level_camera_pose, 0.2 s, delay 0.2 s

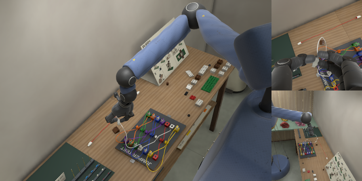R -104 1249 1079, -24 94 24, 87 9 49, 5, tips 0 -15 159, 15 11 160, -15 14 161. Base. Camera 1445, -1 69 72, 100 1 0
R474812520476594524587509549005t500500500i500500500m500500500 B500500500

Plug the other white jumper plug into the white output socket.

R480779524454587518589547499000t500503498i500501500m500494498
